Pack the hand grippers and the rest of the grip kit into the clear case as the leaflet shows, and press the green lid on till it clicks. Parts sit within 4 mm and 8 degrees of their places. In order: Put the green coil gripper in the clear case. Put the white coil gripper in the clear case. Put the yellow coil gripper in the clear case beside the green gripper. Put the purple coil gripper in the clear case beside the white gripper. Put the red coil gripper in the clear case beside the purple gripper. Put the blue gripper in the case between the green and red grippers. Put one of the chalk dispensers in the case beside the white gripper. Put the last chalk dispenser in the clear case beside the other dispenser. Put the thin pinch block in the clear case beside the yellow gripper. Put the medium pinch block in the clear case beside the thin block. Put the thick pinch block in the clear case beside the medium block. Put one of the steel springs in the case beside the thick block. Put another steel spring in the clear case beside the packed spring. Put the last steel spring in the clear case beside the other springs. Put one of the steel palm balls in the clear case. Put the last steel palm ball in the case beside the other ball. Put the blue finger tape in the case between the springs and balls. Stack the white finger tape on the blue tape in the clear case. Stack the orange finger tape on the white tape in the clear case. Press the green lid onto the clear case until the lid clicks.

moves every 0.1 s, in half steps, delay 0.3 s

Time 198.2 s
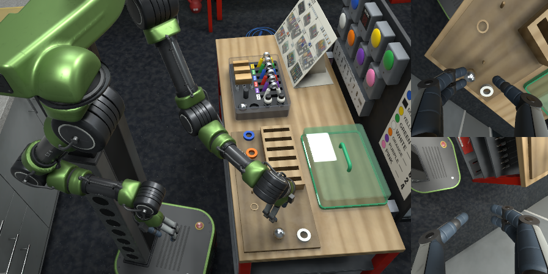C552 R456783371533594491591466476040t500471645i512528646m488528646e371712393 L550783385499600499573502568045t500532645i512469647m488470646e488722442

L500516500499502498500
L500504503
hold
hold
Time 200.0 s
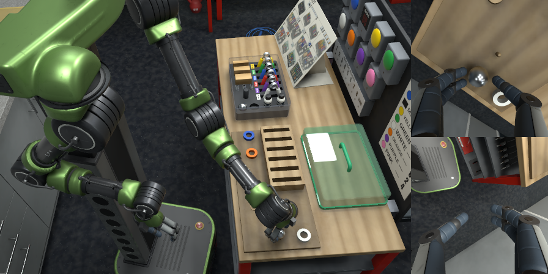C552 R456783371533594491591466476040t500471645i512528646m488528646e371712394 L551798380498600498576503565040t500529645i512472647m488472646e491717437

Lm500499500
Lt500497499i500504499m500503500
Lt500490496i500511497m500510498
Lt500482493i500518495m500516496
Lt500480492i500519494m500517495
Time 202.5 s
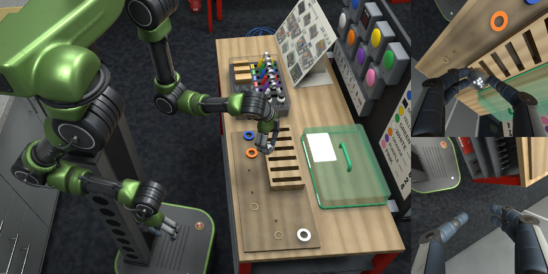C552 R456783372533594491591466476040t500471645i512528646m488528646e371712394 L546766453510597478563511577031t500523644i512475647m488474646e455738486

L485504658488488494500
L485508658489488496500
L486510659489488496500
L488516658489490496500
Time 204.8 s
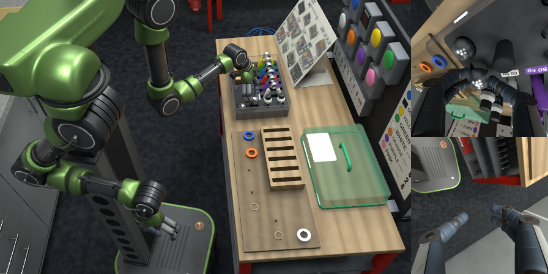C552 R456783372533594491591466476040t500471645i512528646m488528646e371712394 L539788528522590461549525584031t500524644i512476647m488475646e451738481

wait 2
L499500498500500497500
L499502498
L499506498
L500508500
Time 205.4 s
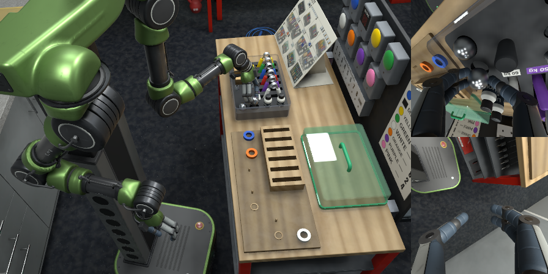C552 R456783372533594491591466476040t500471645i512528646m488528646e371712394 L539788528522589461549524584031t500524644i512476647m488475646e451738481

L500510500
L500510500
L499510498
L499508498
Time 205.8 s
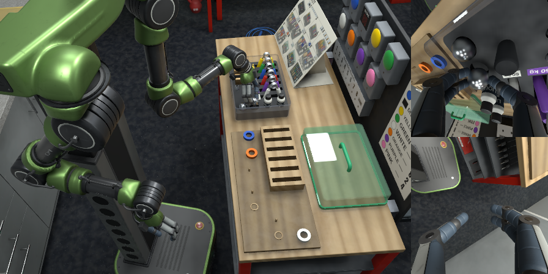C552 R456783372533594491591466476040t500471645i512528646m488528646e371712394 L539790528523589461549524584031t500524644i512476647m488475646e451738481

hold
hold
hold
L500500500t500486496i500514496m500513496
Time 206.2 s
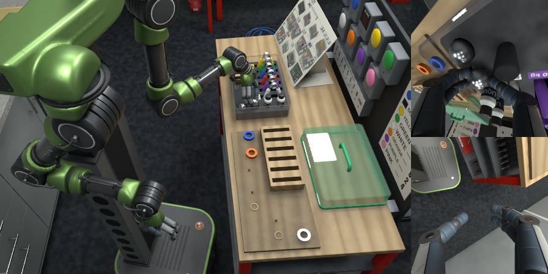C552 R456783372533594491591466476040t500471645i512528646m488528646e371712394 L539791528523589461549524584031t500524644i512476647m488475646e451738481

Lt500495499i500505499m500504499
Lt500501500i500499500m500499500
Lt500502500i500498500m500498500
Lt500503500i500497500m500497500
Lt500502500
Li500498500m500499500
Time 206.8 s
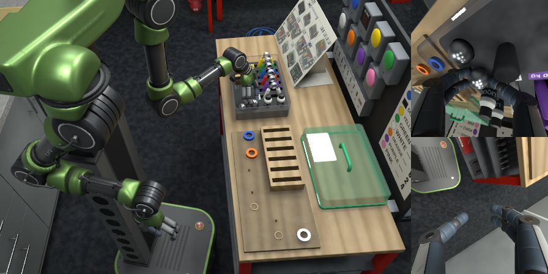C552 R456783372533594491591466476040t500471645i512528646m488528646e371712394 L539792528523589461549524584034t500525645i512475647m488474646e451738481

Lt500502500
L497496500i500499500
L494482505
L490462507501500502500t500505500i500496500m500496500
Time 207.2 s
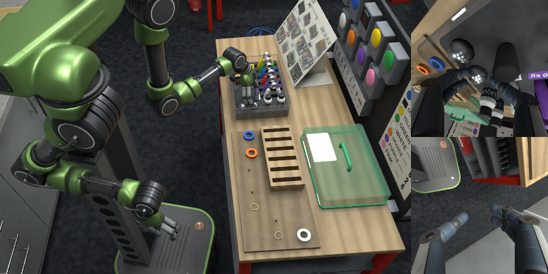C552 R456783372533594491591466476040t500471645i512528646m488528646e371712394 L539791528523589461549524584038t500527645i512472647m488472646e451738481

L486440498506498505500i500495500m500495500
L485426476510496510500t500505501
L484432435516492515500
L484446397523490521500
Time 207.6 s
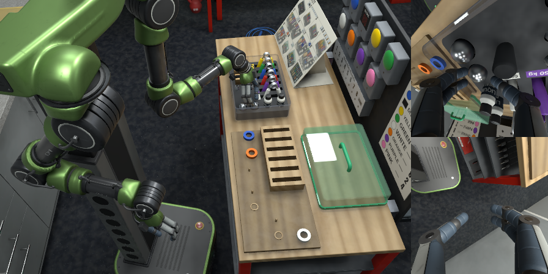C552 R456783372533594491591466476040t500471645i512528646m488528646e371712394 L538788529523590462549524584043t500531645i512470647m488471646e451738480

L484472367528488524500
L484496357531486525500
L483526363529484523500
L484552377528486521500
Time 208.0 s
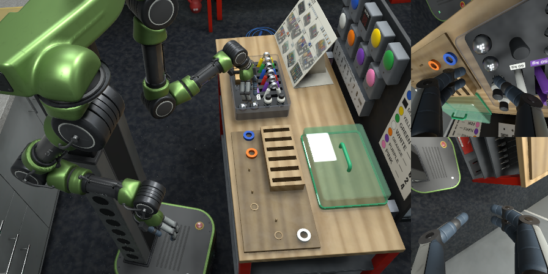C552 R456783372533594491591466476040t500471645i512528646m488528646e371712393 L536777518515595472543519588050t500534646i512467647m488467646e443737479

L488572407525488517500
L492580436520492513500
L495572466512494509500
L497556482506496505500
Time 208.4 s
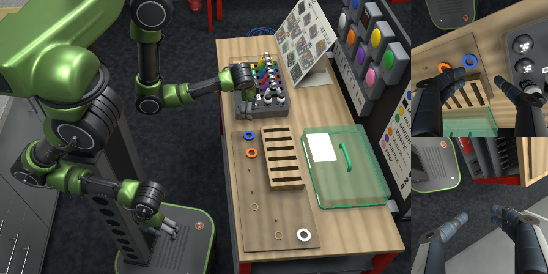C552 R456783372533594491591466476040t500471645i512528646m488528646e371712393 L532782496504599490533508594050t500534646i512467647m488467646e439737486

L498532494
hold
hold
L500502500
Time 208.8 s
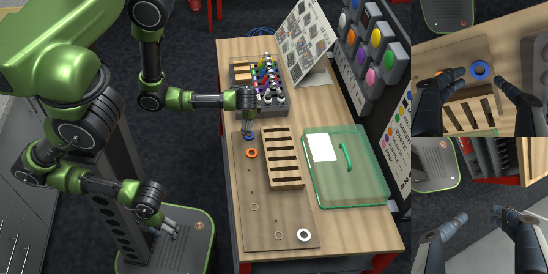C552 R456783372533594491591466476040t500471645i512528646m488528646e371712394 L532793490499600498529502596050t500534646i512467647m488467646e442737488

hold
hold
L501516502
L502530503
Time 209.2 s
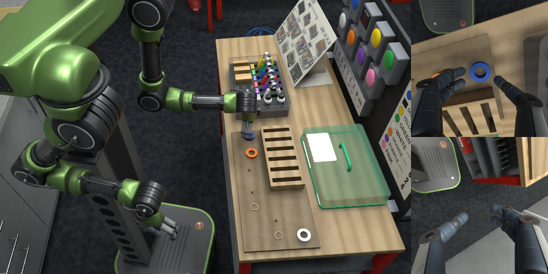C552 R456783372533594491591466476040t500471645i512528646m488528646e371712394 L532795490499600498529502596050t500534646i512467647m488467646e442737488

L502540503
L502540503t500495500i500505500m500504500
L500528503t500494500m500505500
Li500505500
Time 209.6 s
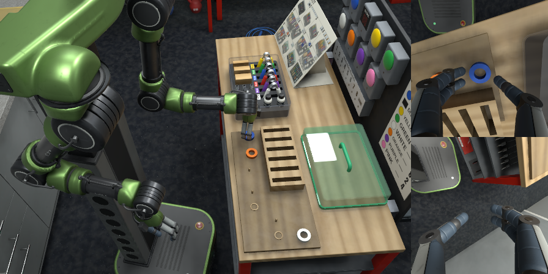C552 R456783372533594491591466476040t500471645i512528646m488528646e371712394 L532798490499600498529502596050t500534646i512467647m488467646e442737488

Lt500494500i500506500m500505500
Lt500497500m500505500
L499502498t500498499i500501499m500501500
L499502498498500501500t500494498i500503499m500503499
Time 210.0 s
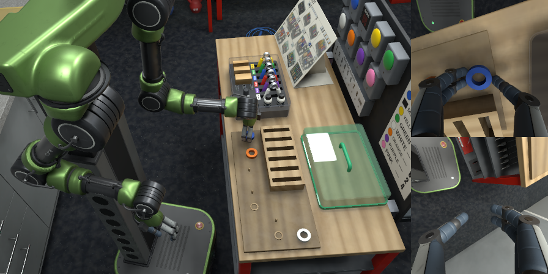C552 R456783372533594491591466476040t500471645i512528646m488528646e371712394 L532802490499600498529502596041t500530646i512471647m488471646e443737487

Lt500489497i500506498m500505498
L500498500t500487497i500509498m500508498
L500480500
L500456503t500489497
L499422516500502500500i500510498
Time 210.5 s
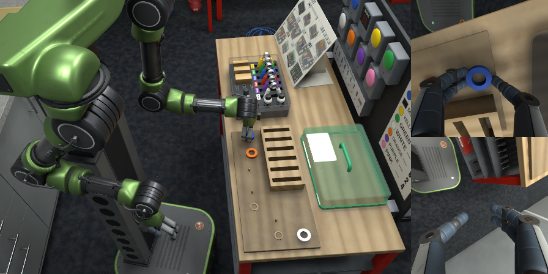C552 R456783372533594491591466476040t500471645i512528646m488528646e371712394 L532802490499600498529502596038t500528645i512472647m488472646e443737487

L498396534
L499388566500504500500
L499396593500506500500
L499420620500506500500
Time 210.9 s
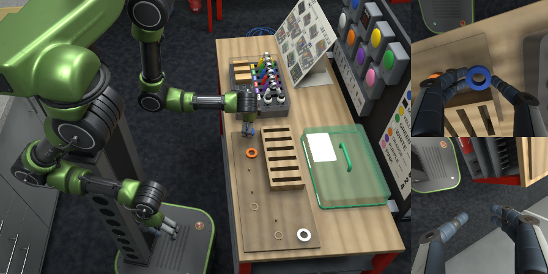C552 R456783372533594491591466476040t500471645i512528646m488528646e371712394 L532791493499600498530502595038t500527645i512472647m488472646e442737487

L499444637501506502500
L498472646503506500500
L498492648503506500500
L497510634502506499500
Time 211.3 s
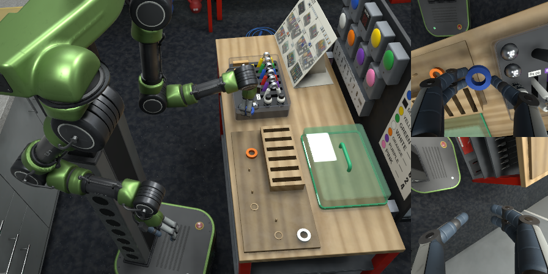C552 R456783372533594491591466476040t500471645i512528646m488528646e371712394 L532777510499600497533503594038t500527645i512472647m488472646e443737483

L498520616
L497526584
L499526556503502500500
L499520528
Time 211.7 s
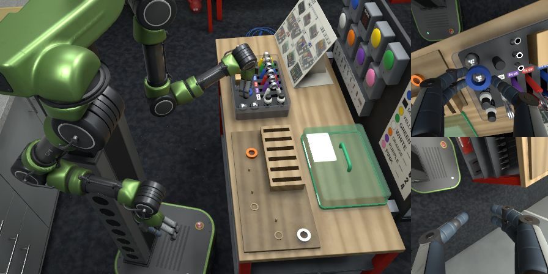C552 R456783372533594491591466476040t500471645i512528646m488528646e371712394 L532777533499600497536503593038t500527645i512472647m488472646e450738482

hold
hold
hold
hold
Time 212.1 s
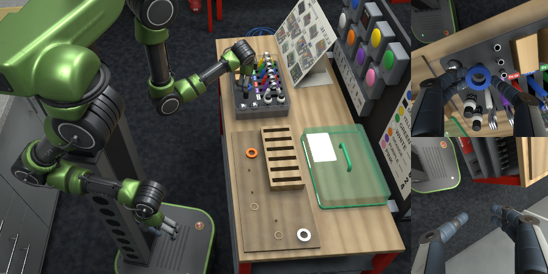C552 R456783372533594491591466476040t500471645i512528646m488528646e371712394 L531780541499600497537503593038t500527645i512472647m488472646e452738483

hold
L500500497501500502500
L500504497500500503500
L500508497
L502510499
L500512500
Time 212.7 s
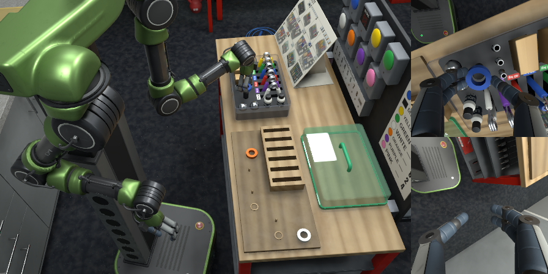C552 R456783372533594491591466476040t500471645i512528646m488528646e371712394 L532780541498600498537502593038t500527645i512472647m488472646e452738483

L500512500
L499512498
L499512498
L499512498
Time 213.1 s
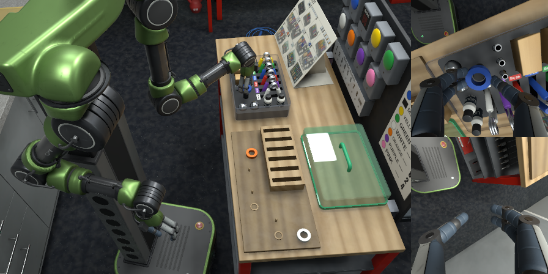C552 R456783372533594491591466476040t500471645i512528646m488528646e371712394 L532782540498600498537503593038t500527645i512472647m488472646e452738483

L500512500
L500512500
L500514500
L499514498
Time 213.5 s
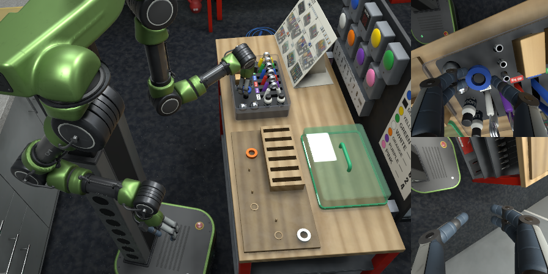C552 R456783372533594491591466476040t500471645i512528646m488528646e371712394 L532784540497600498537503593038t500527645i512472647m488472646e452738483

L499514498
L500512500t500491498m500509498
L500512500
L500512500
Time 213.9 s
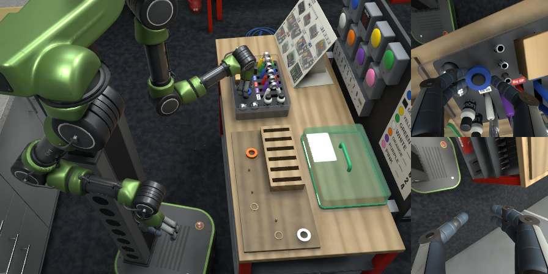C552 R456783372533594491591466476040t500471645i512528646m488528646e371712394 L532787540497600498537503593038t500527645i512472647m488472646e452738483

L499514498
L499514498
L499512498
L500512500
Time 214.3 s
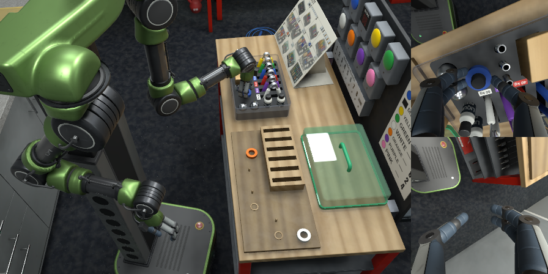C552 R456783372533594491591466476040t500471645i512528646m488528646e371712394 L532789540498600498537503593038t500528645i512473647m488472646e452738483

L500512500
L500514500
L500510500
hold
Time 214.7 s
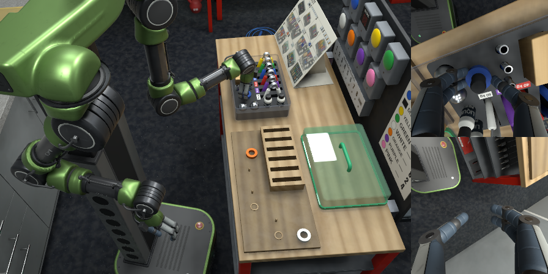C552 R456783372533594491591466476040t500471645i512528646m488528646e371712394 L532791540498600498537503593038t500528645i512473647m488472646e452738483

hold
hold
hold
L499502498
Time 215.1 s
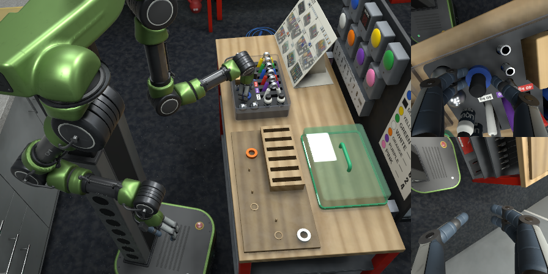C552 R456783372533594491591466476040t500471645i512528646m488528646e371712394 L532793540498600498537503593038t500528645i512473647m488472646e452738483

L500502500
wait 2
Lt500495499i500505499m500504499
Lt500501500i500501500m500501500
Lt500502500i500499500m500498500
Lt500503500i500497500m500497500
Lt500503500i500497500m500497500
hold
Lt500503500
hold
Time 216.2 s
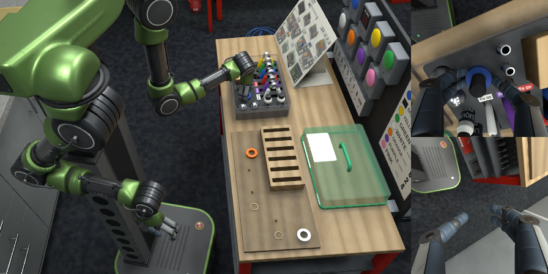C552 R456783372533594491591466476040t500471645i512528646m488528646e371712394 L532793540498600498537503593042t500529645i512470647m488470646e452738482

L500490500t500503501
L500468500
L503438490500504500500t500503501i500498500m500499500
L507408472500510500500t500502500
L515400439500518500500t500501500
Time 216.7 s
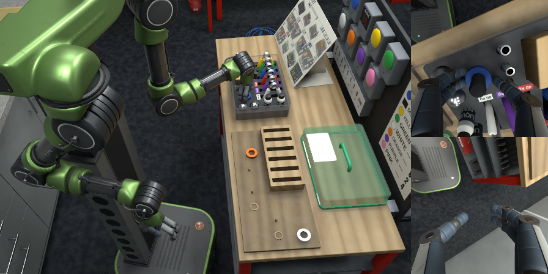C552 R456783372533594491591466476040t500471645i512528646m488528646e371712394 L532792540498600498537503593047t500533646i512469647m488469646e452738483

L523408403500526500500m500499500
L531430373500532500500
L535452355499536498500
L536468347497538500500
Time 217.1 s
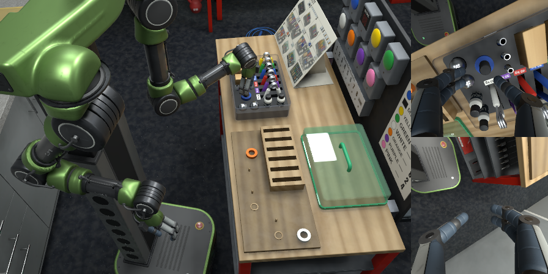C552 R456783372533594491591466476040t500471645i512528646m488528646e371712394 L534776532498600498545502589049t500534646i512467647m488468646e451738483

L538480343497542500500
L538486343497544500500
L540490341497546500500
L538494340497548500500
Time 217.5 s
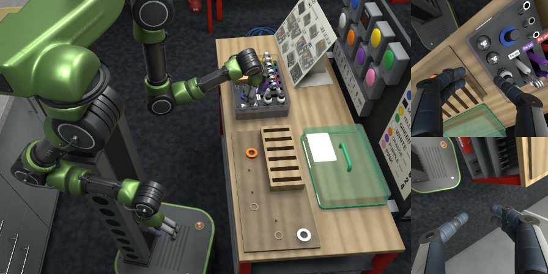C552 R456783372533594491591466476040t500471645i512528646m488528646e371712393 L540769508498600499563502578050t500534646i512467647m488468646e448738484

L538496340497548500500
L538498340497550500500
L538500340497550500500
L538502340497550500500
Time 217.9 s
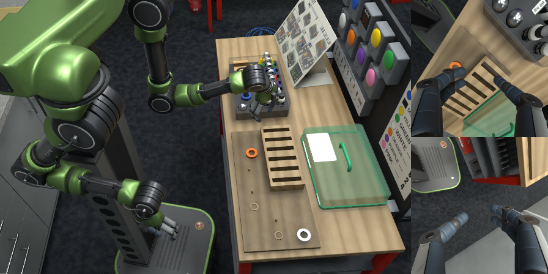C552 R456783372533594491591466476040t500471645i512528646m488528646e371712393 L547768481498600500582502558050t500534646i512467647m488468646e453738486

L538502340497550500500
L538504340497550500500
L538506340497552500500
L538508340497550500500
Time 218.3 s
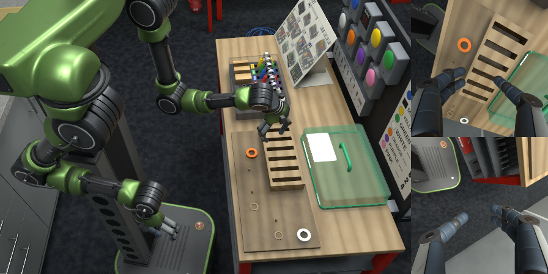C552 R456783372533594491591466476040t500471645i512528646m488528646e371712393 L553768455498600500595502532050t500534646i512467647m488468646e463738483

L538510340497550500500
L538512340497548500500
L540516341497546500500
L538520343497544500500
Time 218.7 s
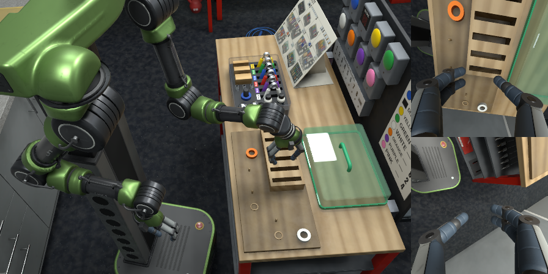C552 R456783371533594491591466476040t500471645i512528646m488528646e371712393 L559769428497600501600503504050t500534646i512467647m488468646e474736474

L538528343499542498500
L536542349499540498500
L533560356497536500500
L528578383497532500500
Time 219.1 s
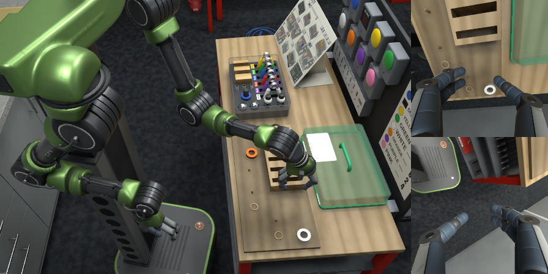C552 R456783371533594491591466476040t500471645i512528646m488528646e371712393 L566773402497600502597503478050t500534646i512467647m488468646e486730460

L520590416497526500500
L510588450496520498500
L503574478
L501550494
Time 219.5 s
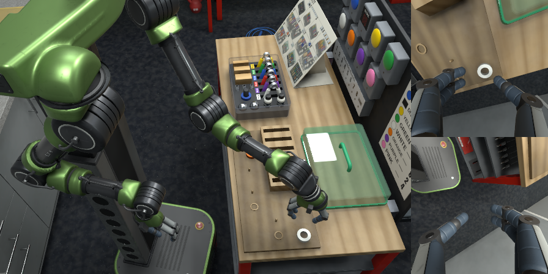C552 R456783371533594491591466476040t500471645i512528646m488528646e371712393 L571784381497600502591504459050t500534646i512467647m488467646e495721447

L500528500
hold
hold
L498500501500500500500
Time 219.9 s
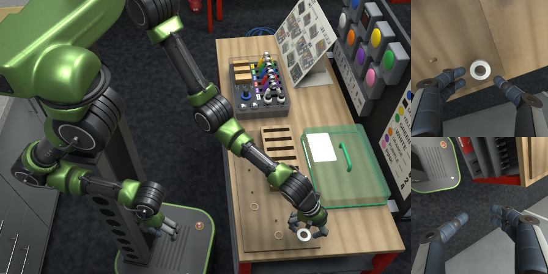C552 R456783371533594491591466476040t500471645i512528646m488528646e371712394 L572795378498600501589502455050t500534646i512467647m488467646e497719444

hold
hold
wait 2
L498496504
L496496505
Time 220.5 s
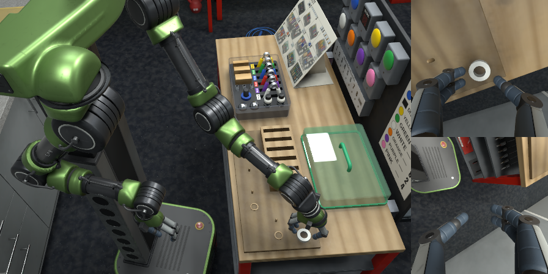C552 R456783371533594491591466476040t500471645i512528646m488528646e371712394 L572795378498600501589502455050t500534646i512467647m488467646e498718444

hold
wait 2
L502514503
L504528502
L504538502
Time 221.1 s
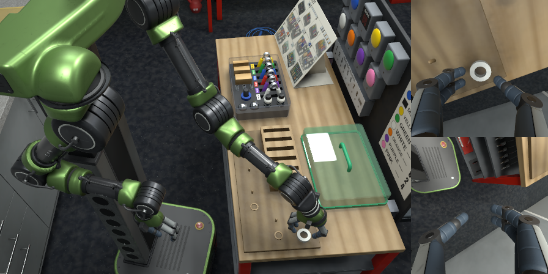C552 R456783371533594491591466476040t500471645i512528646m488528646e371712394 L572795378498600501589502455050t500534646i512467647m488467646e497719445

L501536502t500495500i500505500m500504500
L501524502m500505500
Lt500494500i500506500
Lt500494500i500506500m500505500
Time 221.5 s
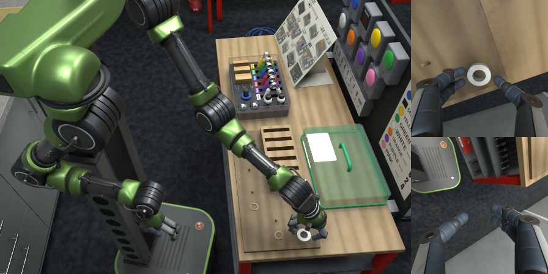C552 R456783371533594491591466476040t500471645i512528646m488528646e371712394 L572800378498600501589503455048t500534646i512468647m488468646e499717443

Lt500499500i500501500m500501500
Lt500495499i500504499m500503500
Lt500491497i500507498m500506499
Lt500488496i500509497m500508498
L497496502m500508498
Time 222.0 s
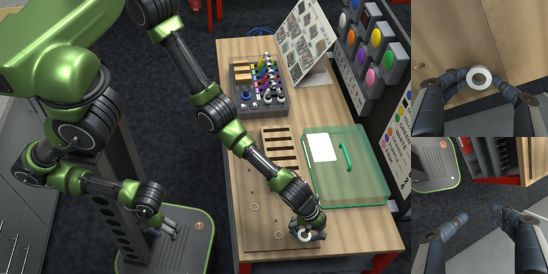C552 R456783371533594491591466476040t500471645i512528646m488528646e371712394 L573802378498600501589502455041t500530646i512472647m488471647e500716442

L498478504t500489497i500510498m500510498
L496456511
L492430536499494498500
L483418567500486500500
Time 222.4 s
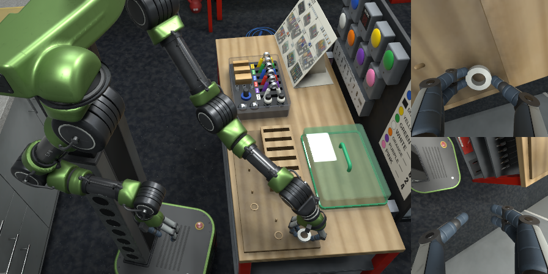C552 R456783371533594491591466476040t500471645i512528646m488528646e371712394 L573801378498600501589502455038t500528645i512472646m488472647e500716443

L473424605500476500500
L465438631500472500500
L459454647500468500500
L458466652500464500500
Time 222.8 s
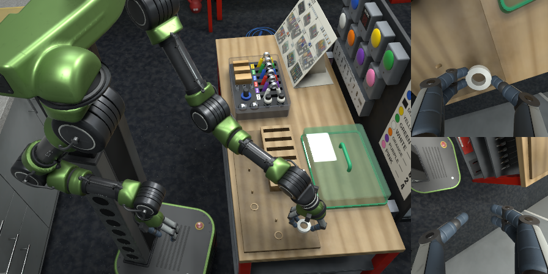C552 R456783371533594492591466476040t500471645i512528646m488528646e371712394 L571789387498600500592502461038t500528645i512472647m488472647e492725452

L458474655503462500500
L461480656503460500500
L461482656503458500500
L461486656501456502500
